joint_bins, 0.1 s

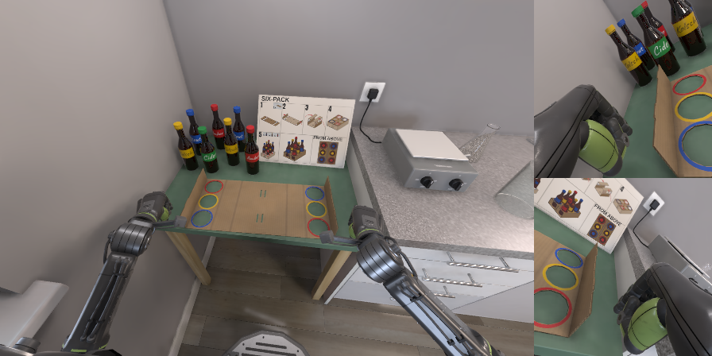R joints 8 37 -34 129 -14 -78 59, 455 -214 99, 38 -8 -92, 90 -20 38, 0, tips 21 44 80, 18 48 124, 6 43 75, -10 40 66, -22 39 60. L joints -11 24 9 120 0 -52 32, 464 379 84, 44 10 -89, -83 -34 -45, 0, tips 21 -44 80, 17 -48 125, 6 -43 75, -10 -40 66, -22 -39 60. Torso joints 454. Base. Head 6 45. Camera 101 10 626, 70 7 -71, 11 -99 0

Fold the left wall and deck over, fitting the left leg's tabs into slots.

127 129 128 128 128 130 128 0 128 128 128 128 128 128 128 128 128 128 128 128 128 128 128 126 125 127 121 124 137 128 0 128 128 128 128 128 128 128 128 128 128 128 128 128 128 128 128 128 128 128 128 128
